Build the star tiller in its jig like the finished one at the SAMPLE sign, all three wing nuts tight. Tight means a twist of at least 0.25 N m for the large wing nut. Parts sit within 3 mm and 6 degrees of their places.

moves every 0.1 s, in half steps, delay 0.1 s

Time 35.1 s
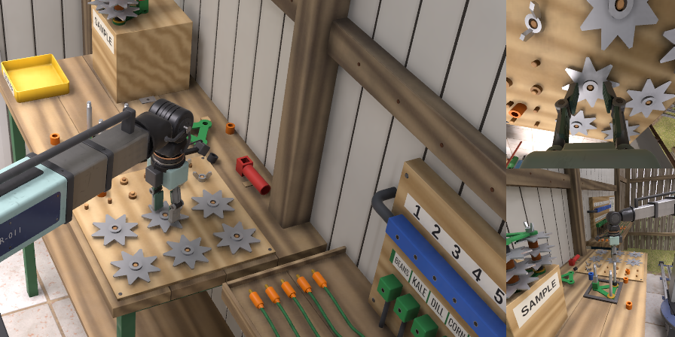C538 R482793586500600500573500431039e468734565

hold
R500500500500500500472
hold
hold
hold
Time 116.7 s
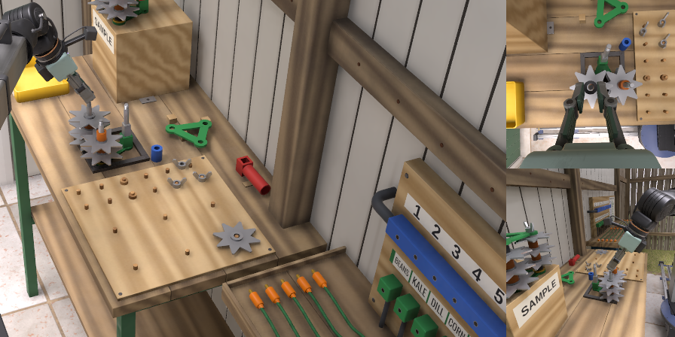C538 R431765648547585524546500411020e403716609

R500540500
R500542500
R500538500
R500534500
R500524500
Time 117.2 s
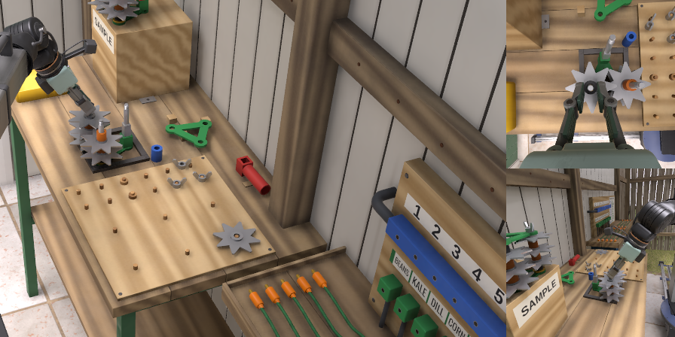C538 R431773648547585524546500411020e403723609

hold
hold
hold
R500500500500500500511
hold
hold
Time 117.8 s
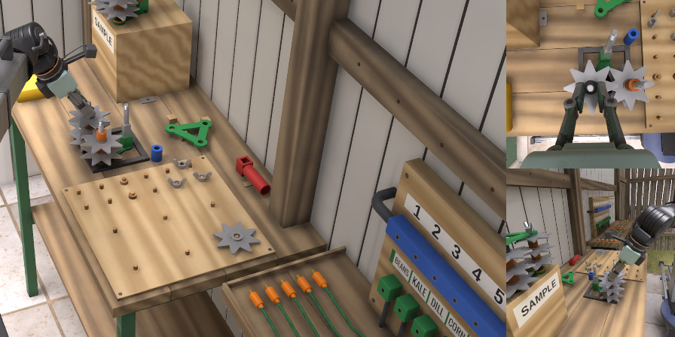C538 R431775648547585524546500411022e403726609

hold
R500492500
R500478500
R505454496499500502500
R510432490
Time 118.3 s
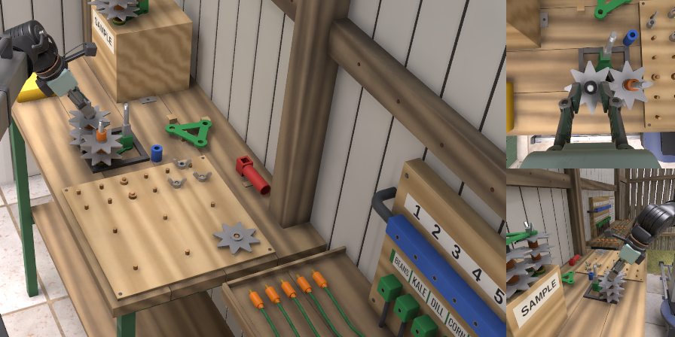C538 R431773648547585524546500411031e403725609

R530430475497500505508
R555448455495500509500
R579472436493500512500
R594490421492500514500
R600502414491500516500
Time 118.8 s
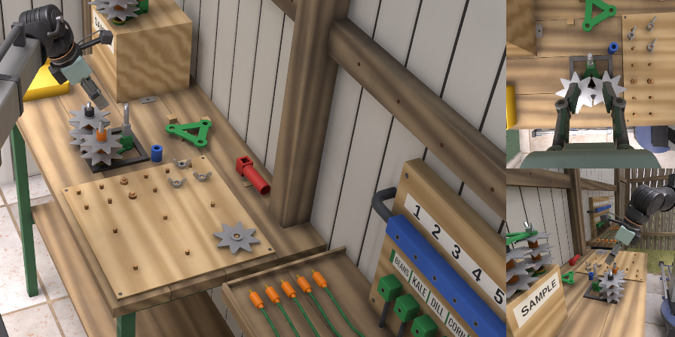C538 R441763640542588522546500411039e412714604

R604512411491500516500
R604520411491500516500
R603526413491500516500
R600532414491500516500
R599534415491502516500
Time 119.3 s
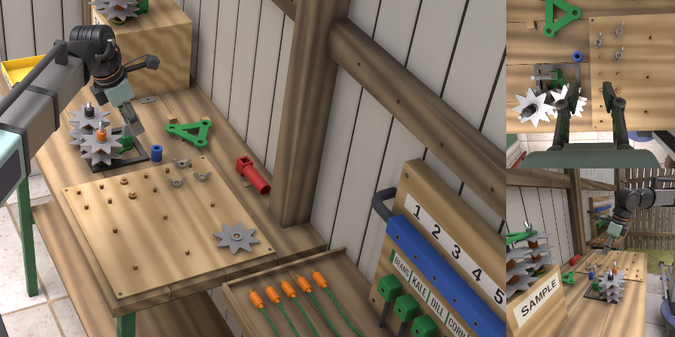C538 R463766622532593516546500411039e435713590

R599536415491500516500
R600536414491500516500
R602536415491500516500
R602536415491500516500
R601536416491500516500
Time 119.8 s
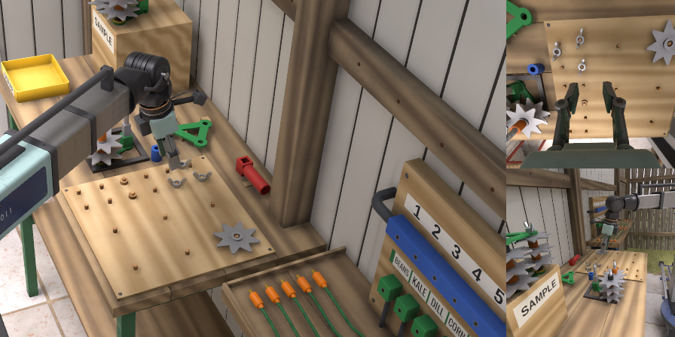C538 R484773604520597510546500411039e458717577

R600536414491500516500
R600536414491502516500
R600536414491502516500
R599536415491500516500
R598536417491500516500
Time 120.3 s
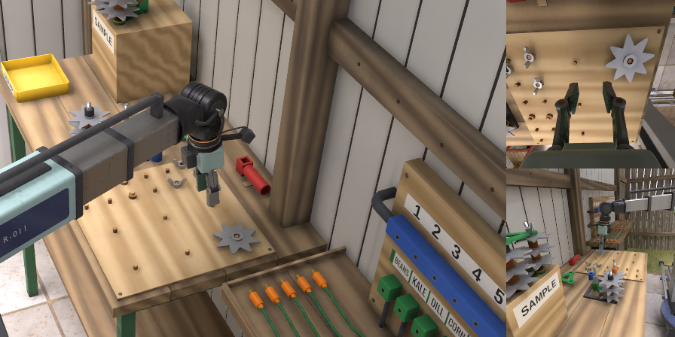C538 R505781586509600505546500411039e482723565

R585530428492500514500
R565522444494500511500
R540514465
R519508483498500504500
hold
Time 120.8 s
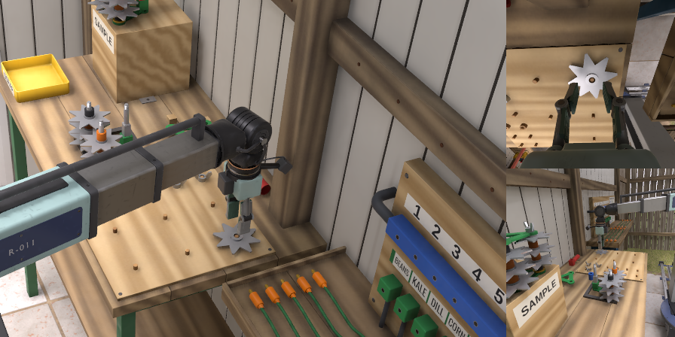C538 R520786573500600501546500411039e501728556

hold
hold
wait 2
R499506502
R497514501
R497528501
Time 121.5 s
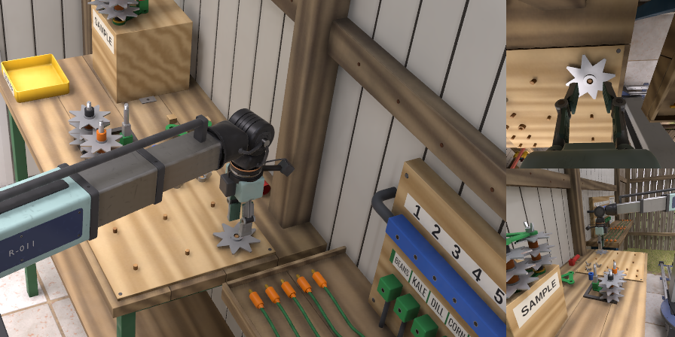C538 R521787573500600500546500411039e503728556

R497536501
R499536502
R499530502
R500518500
hold
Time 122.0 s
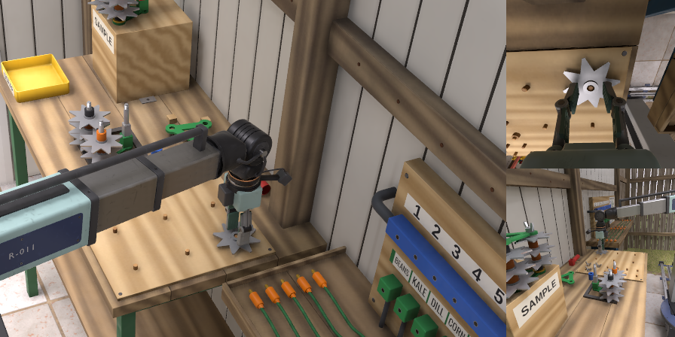C538 R520794573500600500546500411039e502734556

hold
R500500500500500500472
hold
hold
hold
hold
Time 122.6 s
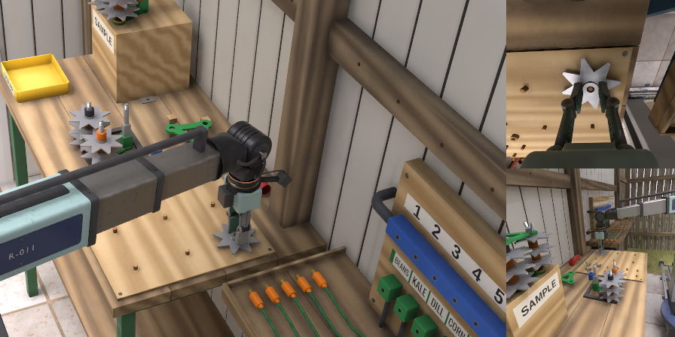C538 R520794573500600500546500411025e502734556

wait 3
R500484500
R499466502
R488444509
R472430521500502500500
R446434541500504500500
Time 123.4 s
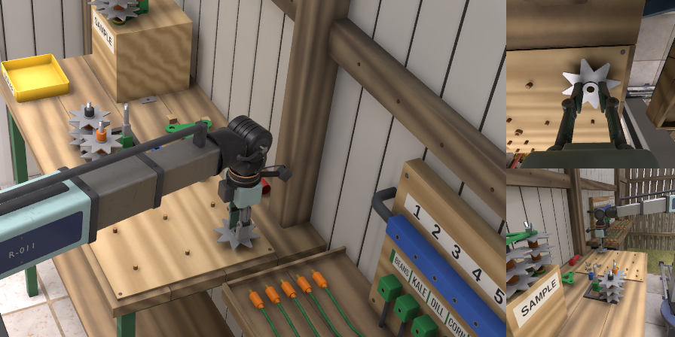C538 R520790574500600500546500411024e502731556

R421444559
R403456572500506500500
R396460580500506500500
R395462579500506500500
R394460581500506500500
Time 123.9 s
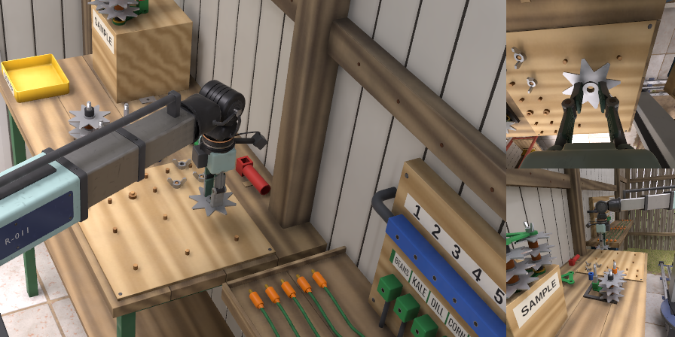C538 R504778586500600500543500410024e488721566

R395460579500506500500
R394460581502506501500
R396460580502506501500
R396460582502506501500
R394464581500506500500
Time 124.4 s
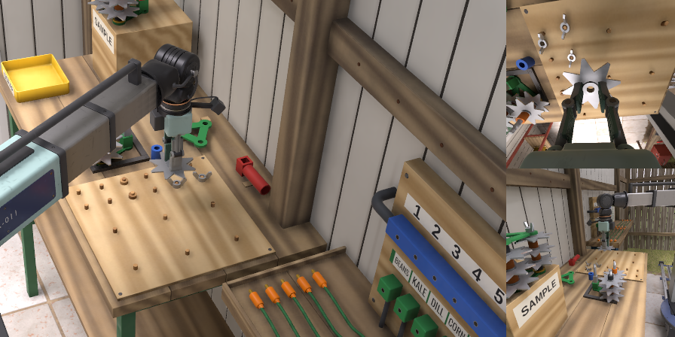C538 R482770602500600500539500408024e469714581

R394466581499506502500
R394472581499506502500
R393478582501506503500
R393488582502506501500
R397494578
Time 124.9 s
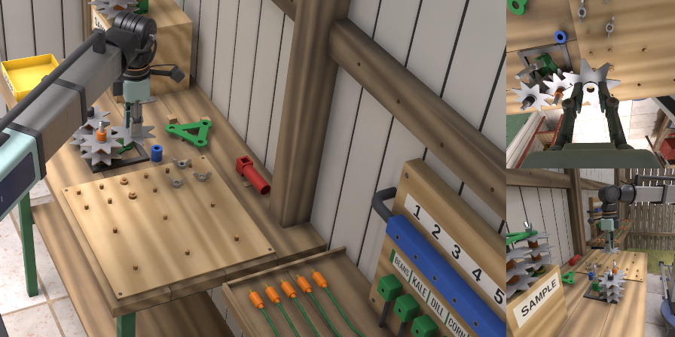C538 R459763619500600499535499406024e450708596

R418498562500504500500
R441500545
R469500524
R485500510502502501500
hold
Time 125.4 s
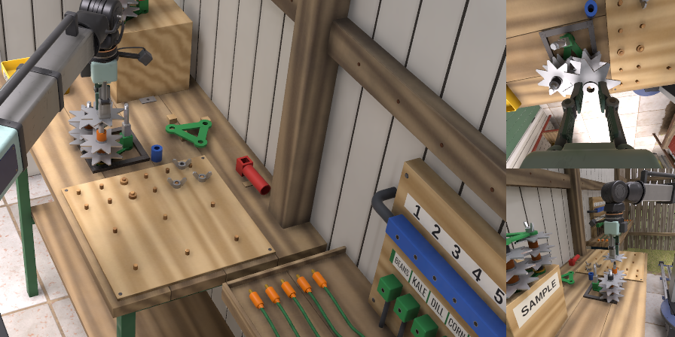C538 R443763632500600499532499405024e436707608

hold
R500498500
hold
R500504500
R500512500
R500522500
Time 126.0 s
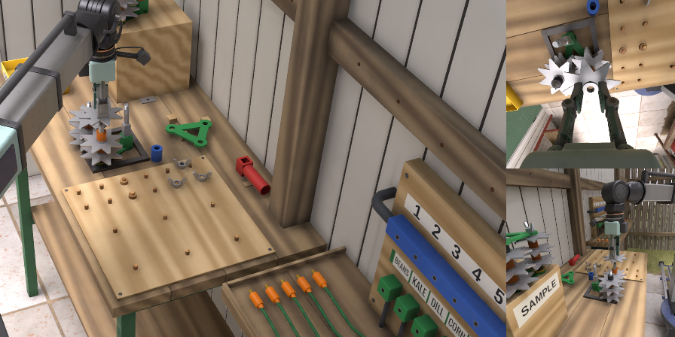C538 R442763632500600500531500405024e436707608

R500530500
R500534500
R500536500
R500534500
R500532500
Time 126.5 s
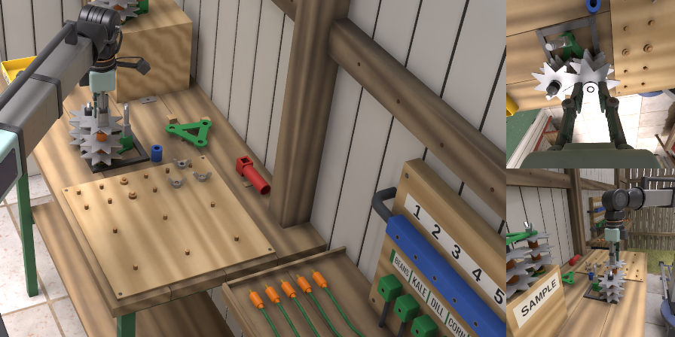C538 R442770632500600500531500405024e436713608

R500526500
hold
hold
hold
R500500500500500500511
hold
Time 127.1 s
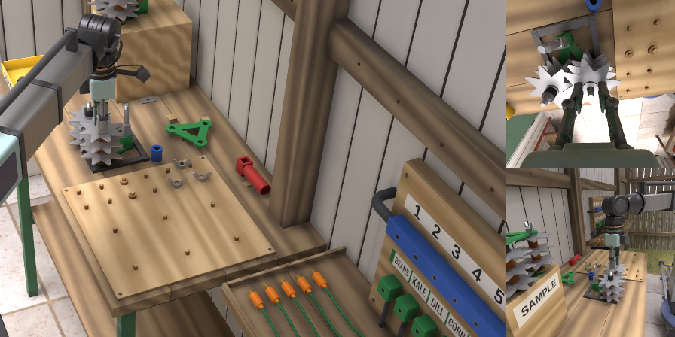C538 R442774632500600500531500405024e436717608

hold
hold
R500498500
R500486500
R504472500500502500500
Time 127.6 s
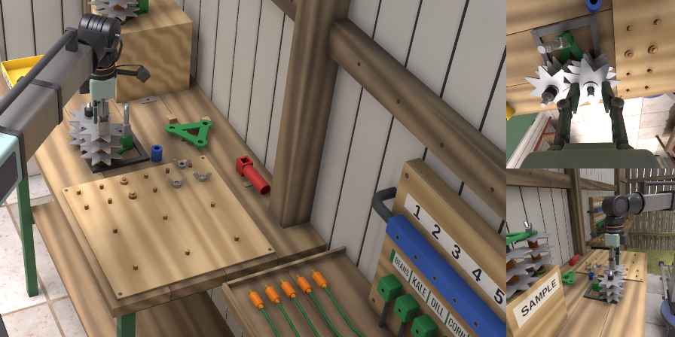C538 R442774632500600500531500405036e436717608

R519468499502508501500
R538474498502516501504
R563490494502528501500
R584504494502538501500
R597512494504544500500
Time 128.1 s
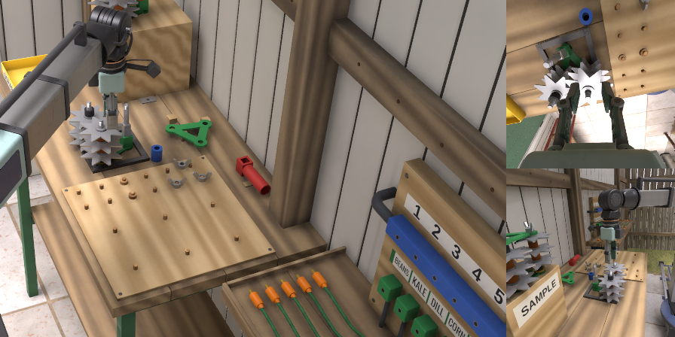C538 R449769632499600501521501402039e441713607

R602516493504546500500
R602518493504548500500
R602518493503548499500
R602518493503546499500
R604516494504546497500
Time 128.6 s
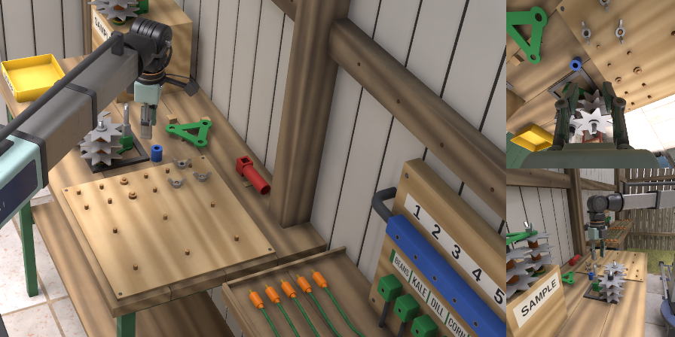C538 R471772630500600504487504401040e459715605

R604516494504546497500
R604518494504548497500
R603518491504548497500
R602518493504546497500
R602518493504546497500
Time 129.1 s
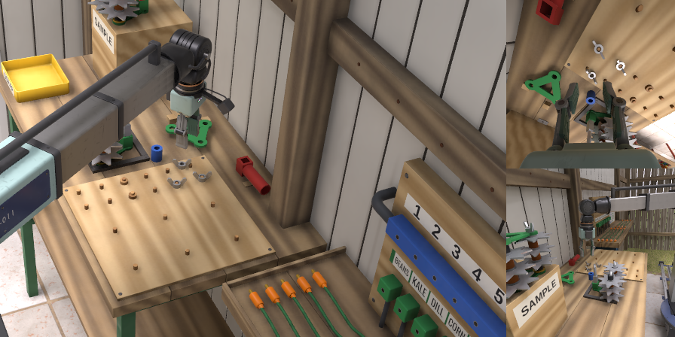C538 R493776629503600506454507411040e477719604

R604518494504546497500
R604516494505548496500
R605516492503546495500
R602516493502546496500
R598516492502544496500
